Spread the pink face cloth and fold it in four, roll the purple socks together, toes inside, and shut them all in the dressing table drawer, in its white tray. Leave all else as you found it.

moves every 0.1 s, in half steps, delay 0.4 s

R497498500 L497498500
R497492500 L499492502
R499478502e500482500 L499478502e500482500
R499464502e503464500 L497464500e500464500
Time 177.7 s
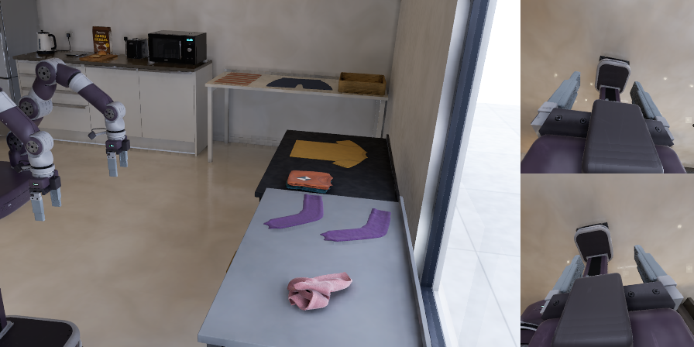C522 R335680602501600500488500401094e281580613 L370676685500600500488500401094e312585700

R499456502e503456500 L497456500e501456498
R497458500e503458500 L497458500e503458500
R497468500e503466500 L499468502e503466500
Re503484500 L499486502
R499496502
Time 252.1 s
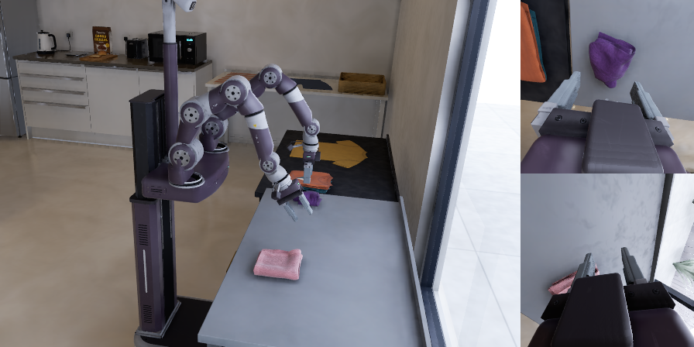C522 R545695638556582489581443484050e480587651 L559701740500600500481500402094e513591745

B445497500
B440497500
B436496500
B433496501
B430496501
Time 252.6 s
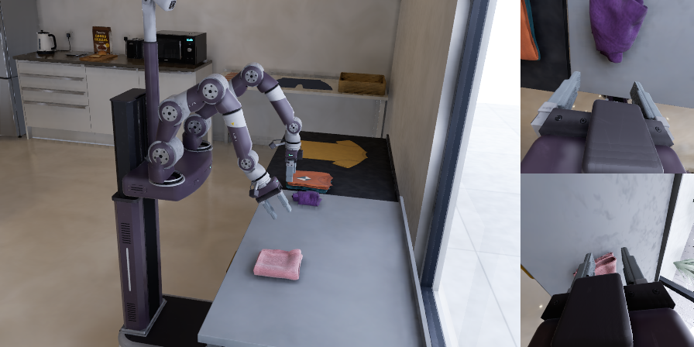C522 R524695641556582489580443484050e460586653 L538701743500600500481500402094e492590748

B430496500
B431496500
B431497500
B436497500
B439497500
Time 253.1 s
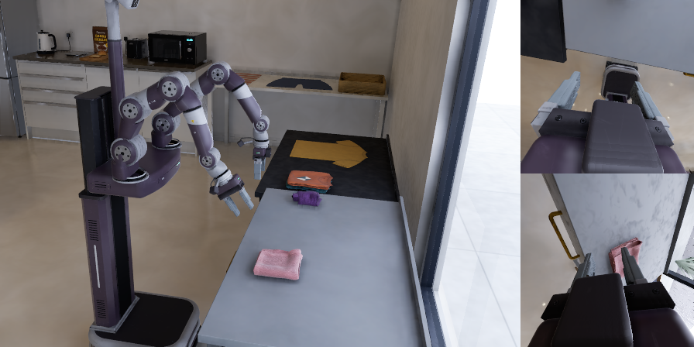C522 R489695646556582489580443484050e425587659 L503701748500600500481500402094e457591753

B443497500
B448497500
B455497500
B463498500
B470498500
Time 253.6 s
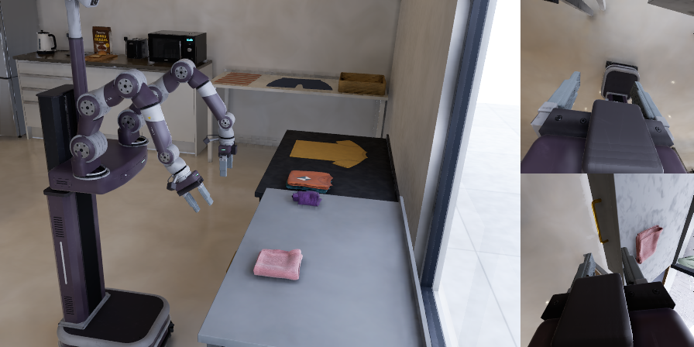C522 R453695651556582489580443484050e389587664 L467701754500600500481500402094e422591758

B478498500
B487499500
hold
hold
hold
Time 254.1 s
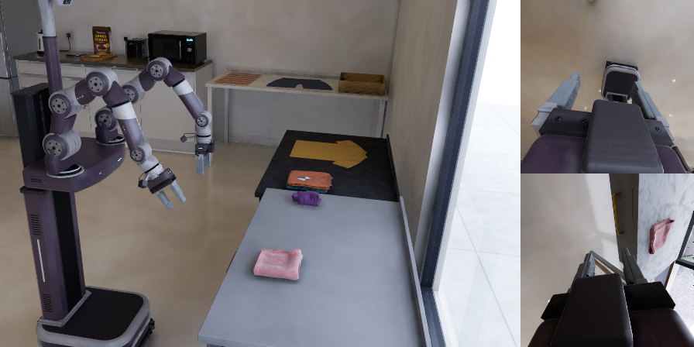C522 R429694654556582489580442484050e366587667 L444701757500600500481500402094e399591761

hold
hold
hold
hold
hold
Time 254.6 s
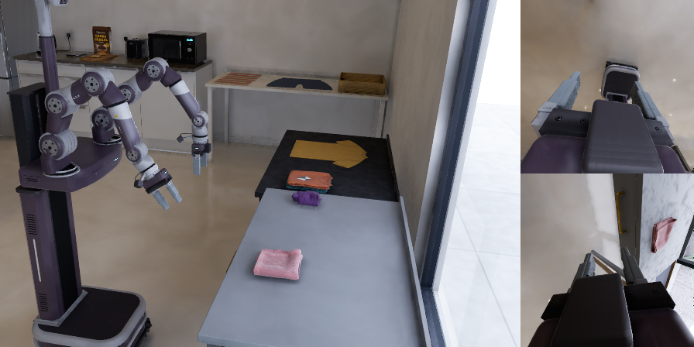C522 R427695655556582489580443484050e363587667 L441701757500600500481500402094e395591762

R510508498
R524518494
R543532489
R558544484
R568552481
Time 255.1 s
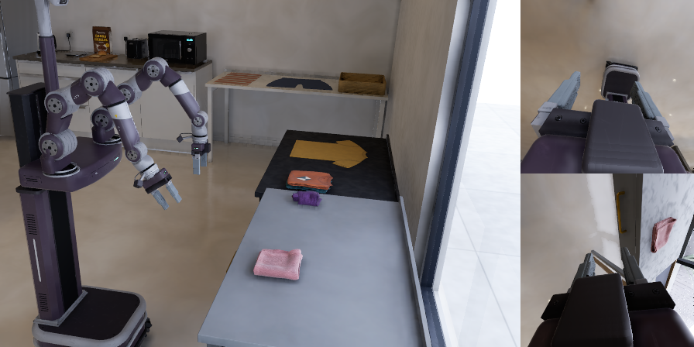C522 R426695655556582489580443484050e362587667 L441701757500600500481500402094e395591762

R574556481
R574558481
R574556481500500497496
R574556481
R572558482498500499491
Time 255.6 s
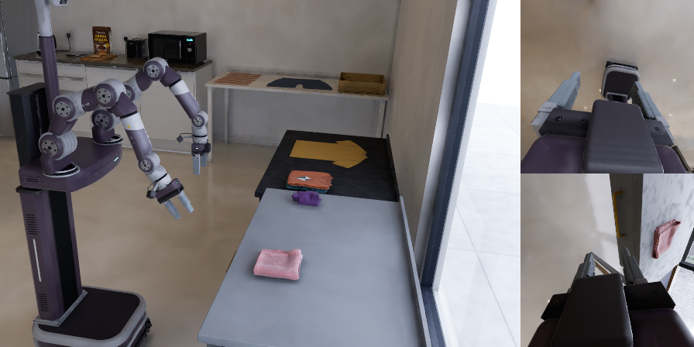C522 R440705651556582489581443484050e374598665 L441701757500600500481500402094e395591762

R567564483
R560570485500500497495
R550570487
R542566491e532580493 Le502502501
R531552495e528562495 Le501502498
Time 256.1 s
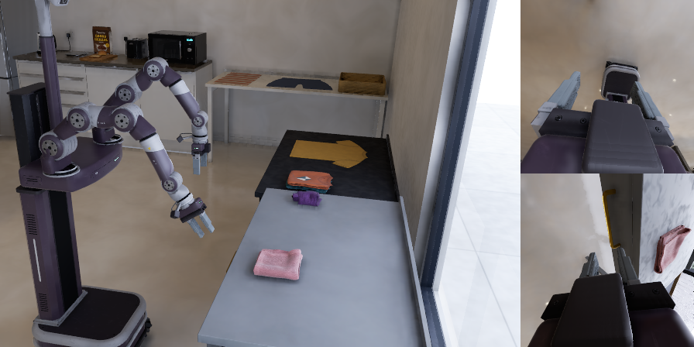C522 R461721646556582489581443484037e388618661 L441701757500600500481500402094e395591762

R521536497e517546499
R510516498e508526499
Re504508498
hold
hold
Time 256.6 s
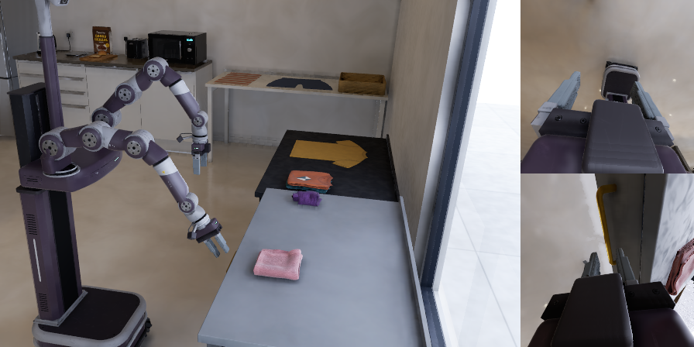C522 R474739643556582489581443484032e397640660 L441701757500600500481500402094e395590762

hold
hold
R503504500500500500494
R508514499498500499500
R518526497
R522532495
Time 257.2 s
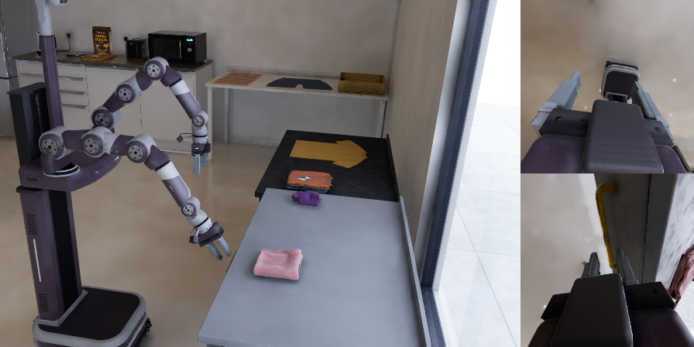C522 R476742643557582488580442484032e398643659 L441701757500600500481500402094e395590762

R522534495
R522530495
R517522496
R508514496501500498474
R503506500
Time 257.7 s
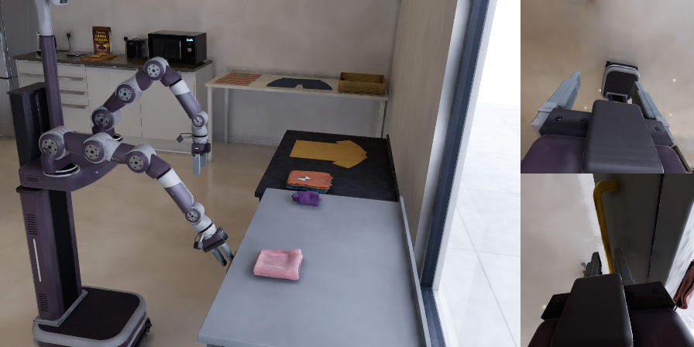C522 R480748642557582488580442484026e397653660 L441701757500600500481500402094e395590762

R500504500
hold
hold
hold
hold
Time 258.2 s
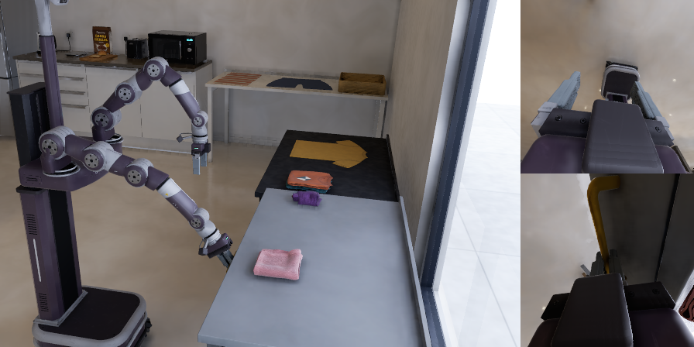C522 R484752641557581488580442484011e395666660 L441701757500600500481500402094e395590762

R489506504
R476506506
R454506511
R429506516
R407506521e496440502 Le502502501
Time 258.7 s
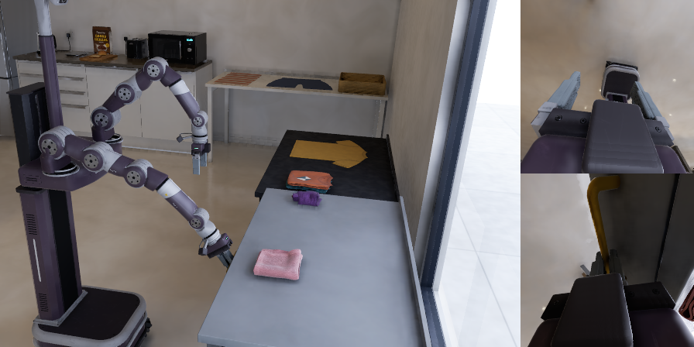C522 R484752641557581488579441484012e395667660 L441701757500600500481500402094e396590762

R394506523
R387508522
R386508524
R387510522
R384512523
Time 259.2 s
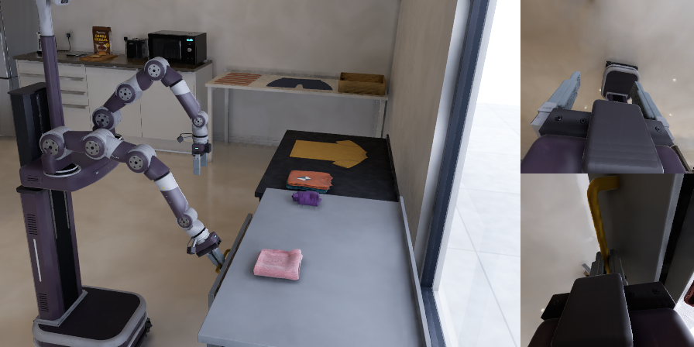C522 R472752644559580488578439484012e397652660 L441701757500600500481500402094e395590762

R384514523
R383514521
R384516520
R384516520
R387516520
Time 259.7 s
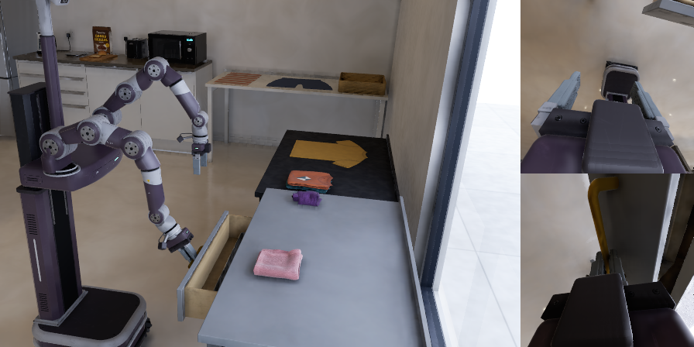C522 R445752650560579488578439484012e394640660 L441701757500600500481500402094e395590762

R391518518
R403518515
R417518511
R435518508
R451518503
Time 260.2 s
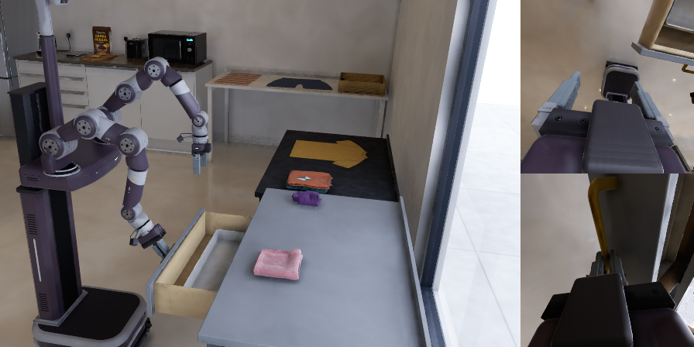C522 R419752655560579488577439484012e390638661 L441701757500600500481500402094e395590762

R465518502
R473518498
hold
hold
R476516498501500508513
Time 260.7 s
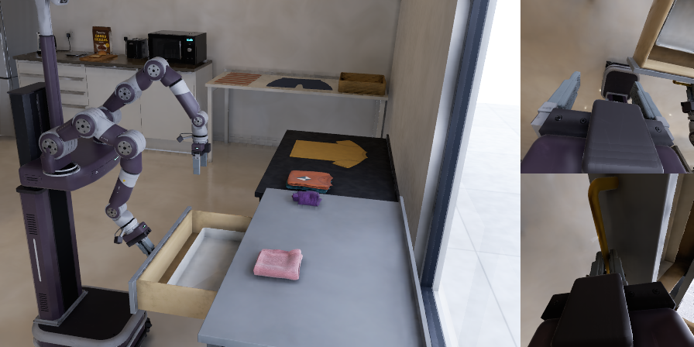C522 R406752658560579488577439484012e388640661 L441701757500600500481500402094e395590762

R476514498
R474498499
R472476502502502507500
R465450507505508509500
R464426509511516512500
R481408505518526515500
R492406501524534521508
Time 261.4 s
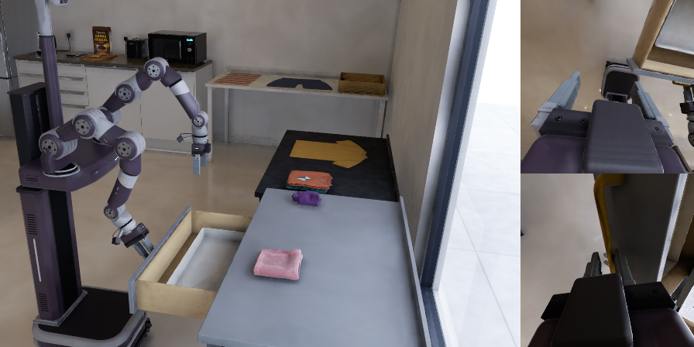C522 R404752657559580488579440484027e388641661 L441701757500600500481500402094e395590761

R501410498526540522500
R510416498526546522511
R521424497526554519500
R528436495524558518507
R526454493520548514500
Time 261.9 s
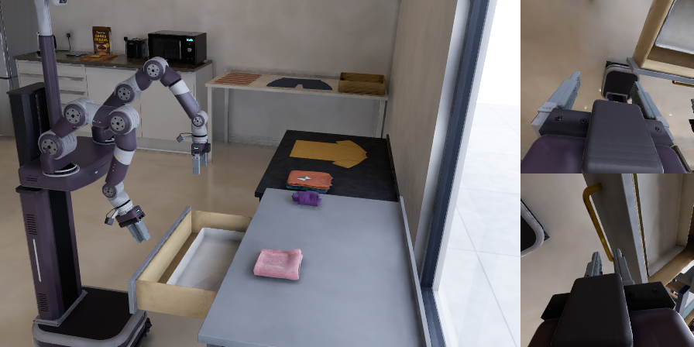C522 R398733659546588490580454462029e383615662 L441701757500600500481500402094e395590762

R519468495512534510500
R517474496508528506500
R517474496508528506500e506482500 Le498502499
R516476500509526508506e517480496 Le500504500
R514480499508524506500e513484498 Le500504500
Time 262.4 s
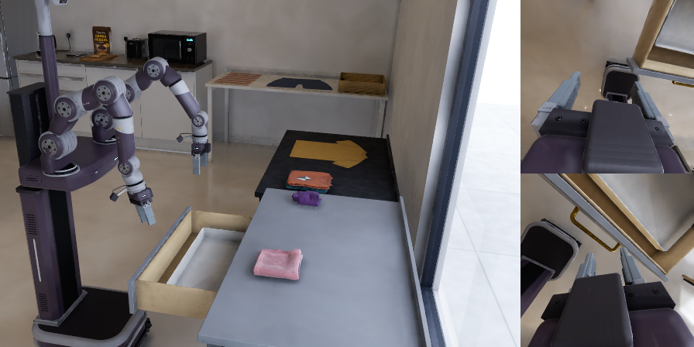C522 R403715658527596494558479421047e373593664 L441701757500600500481500402094e395590762

R512482495505522507500 L500498500
R511480493503522505500
R511480496503524505500
R514478496505524504503 L500498500
R521478481506528505500 L511498499500500497500
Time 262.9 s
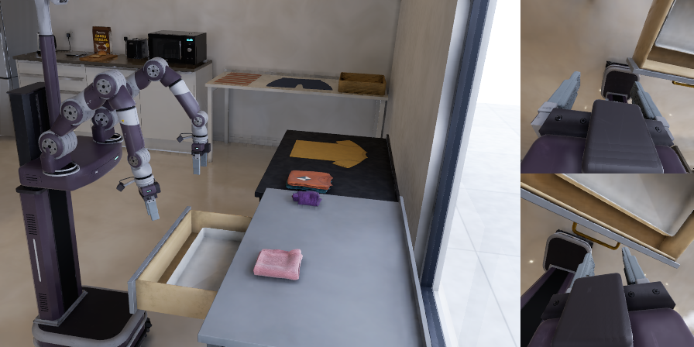C522 R408708657519598496537489408053e373587664 L441701757500600500481500402094e395591762

R532476459508534506503 L525500495500500494500
R538484436506530502500 L542500494498500493500
R540496419505520497503 L557500491498502490500
R539502410502514494500 L564500489498502487500
R539502407502514494503 L566498490498502487500
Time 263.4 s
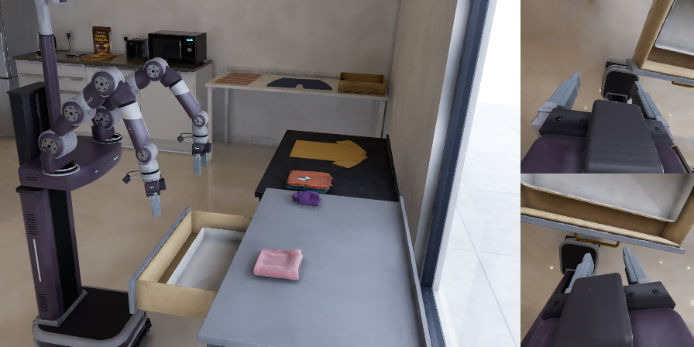C522 R412703655513599497515495401056e372586664 L442701757501600500481500402094e395591762

R539502407504514493500 L565498492498500487500
R539504404502514491500 L567498491498500487500
R538504409501512493500 L566498490498502487500
R537504416502512494500 L562500492496502489500
R527502434501508496500 L546500495498500490500
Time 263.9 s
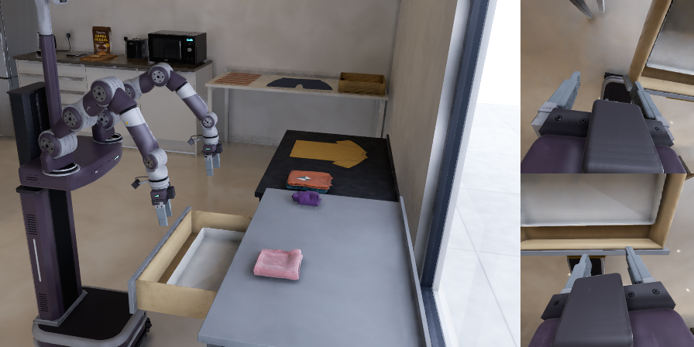C522 R424702633514599500495501400065e375592651 L458701755509600498480500402094e401597761

R517500455501506496500 L531498497
R508498478 L514496499
R502498494 L503498500500500497500
hold
hold
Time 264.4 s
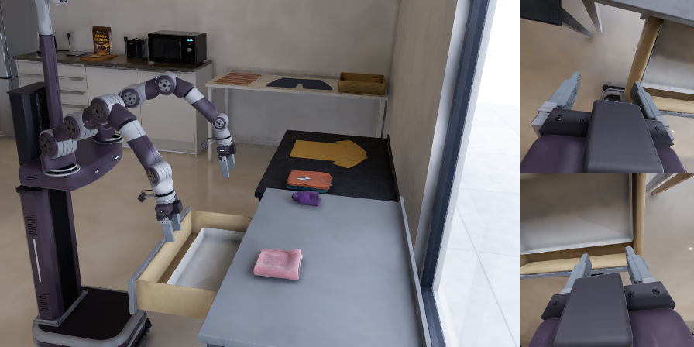C522 R434703610518598502484505401065e377603639 L475702753518598496479500402094e406605761

hold
hold
L499498502
L500498503
hold
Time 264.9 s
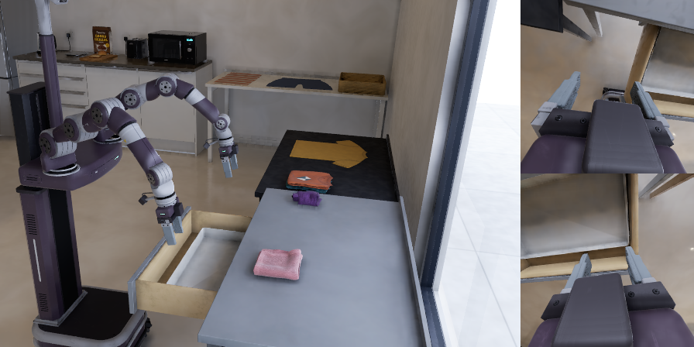C522 R435703607520598501482505402065e378605637 L477702752520598496479501402094e407606760

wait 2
R499498502 B502500500
B507500500
R500498503 B517500500
B527501500
B536501499
B544501499
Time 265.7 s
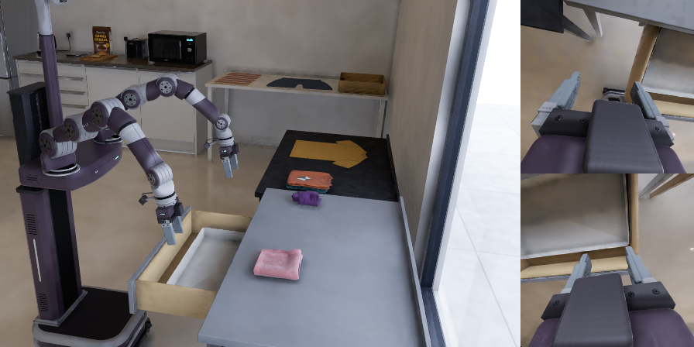C522 R435703607520598501482505402065e378605637 L477701752520598496479501402094e408607760

B551501499
B555502499
B558502499
B559501499
B559501499
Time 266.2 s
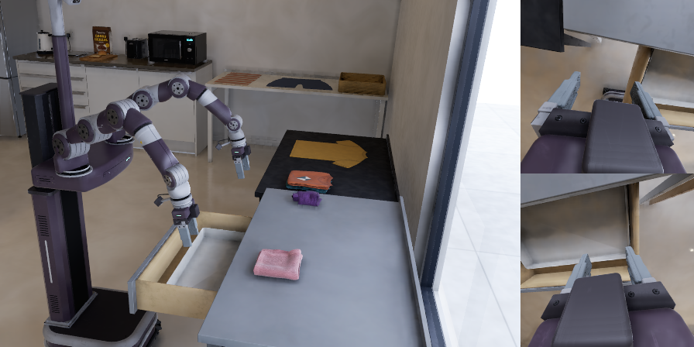C522 R451703604520598501482505402065e394606634 L493702749520598496479500402094e423607757

L497498500 B556501499
B552501499
B546501499
B539501500
B530501500
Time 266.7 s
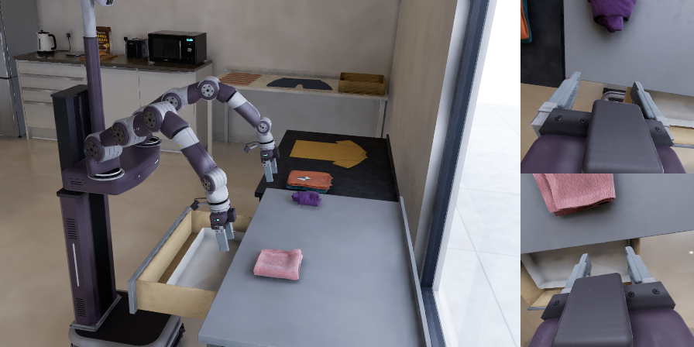C522 R482703598520598501482505402065e424605628 L524702743520598496478500402094e454607752

B522501500
B512501500
hold
hold
hold
